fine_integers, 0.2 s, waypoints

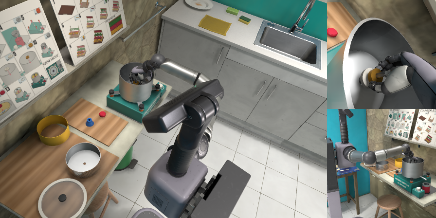R 523 -360 162, -1 0 -100, 98 19 -1, 25, tips 12 19 105, 20 57 106, 5 57 105, -8 35 49. Base. Camera -54 388 1020, 31 -60 -74, -79 -60 16
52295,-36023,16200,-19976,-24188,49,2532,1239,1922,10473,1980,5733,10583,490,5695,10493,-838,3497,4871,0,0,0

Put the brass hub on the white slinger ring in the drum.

52283,-36007,15380,-19971,-24187,47,1057,1355,2615,10353,1906,5254,10466,493,5433,10414,-836,3500,4863,-1,-1,0
